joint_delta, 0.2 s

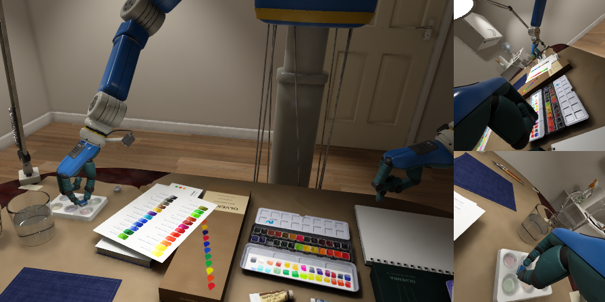R joints 4 51 -34 71 11 -33 72, 467 -501 35, 1 0 -100, 85 -53 0, 2, tips 15 34 124, 16 60 126, 6 43 74. L joints 22 56 -57 90 117 -33 -82, 458 168 141, 7 -25 -97, -26 93 -26, 0, tips 21 -44 80, 18 -48 125, 7 -44 75. Torso joints 808. Camera 1055 -31 506, -88 -17 -45, -20 98 3

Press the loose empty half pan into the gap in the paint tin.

R483524500539508499494501t500500500i500500500m500500499 L500500500501500501500500t500500500i500500500m500500500
